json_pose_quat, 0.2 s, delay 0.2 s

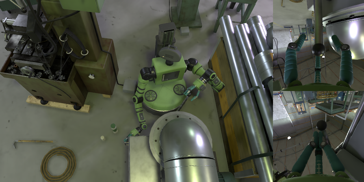R 514 -523 278, 44 -90 7, 81 36 -46, 2. L 431 18 838, 42 -81 -41, 76 56 -34, 74. Camera 1004 -455 2234, -45 7 -89, 21 98 -3
{"right": {"position": [0.514, -0.523, 0.278], "rotation": [0.511, 0.213, 0.647, -0.524], "gripper": 0.002}, "left": {"position": [0.431, 0.018, 0.838], "rotation": [0.403, 0.295, 0.785, -0.366], "gripper": 0.074}}

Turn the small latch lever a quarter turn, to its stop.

{"right": {"position": [0.531, -0.517, 0.267], "rotation": [0.508, 0.208, 0.657, -0.517], "gripper": 0.007}, "left": {"position": [0.435, 0.014, 0.836], "rotation": [0.401, 0.295, 0.787, -0.366]}}
